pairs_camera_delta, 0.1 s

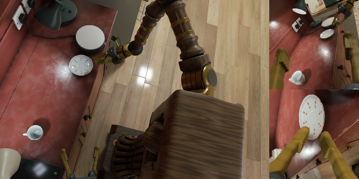R -184 -147 1073, -90 24 36, 42 25 87, 20. L -188 214 731, -16 -90 40, 92 2 40, 100. Camera 1037, 17 -34 -93

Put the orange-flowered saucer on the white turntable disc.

R: position x=-6 y=+3 z=+6 | L: position x=+0 y=+0 z=+0 rotation rx=+0.0 ry=-0.1 rz=-0.1
